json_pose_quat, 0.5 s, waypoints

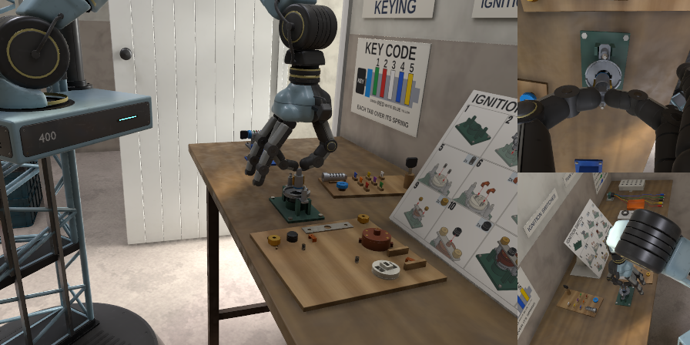R 567 226 94, 0 0 -100, -70 -71 0, 3, tips 0 -15 158, 30 95 177, 0 11 160, -30 94 176. Camera 887 -555 376, -44 83 -33, 88 48 3
{"arm": {"position": [0.567, 0.226, 0.094], "rotation": [0.001, 0.925, -0.381, -0.001], "gripper": 0.003, "thumb": [0.000, -0.015, 0.158], "index": [0.030, 0.095, 0.177], "middle": [0.000, 0.011, 0.160], "ring": [-0.030, 0.094, 0.176]}}

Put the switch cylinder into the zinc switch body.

{"arm": {"position": [0.565, 0.226, 0.086], "rotation": [0.001, 0.925, -0.381, -0.002], "gripper": 0.000, "thumb": [0.000, -0.012, 0.156], "index": [0.030, 0.095, 0.176], "middle": [0.000, 0.005, 0.157], "ring": [-0.030, 0.095, 0.176]}}
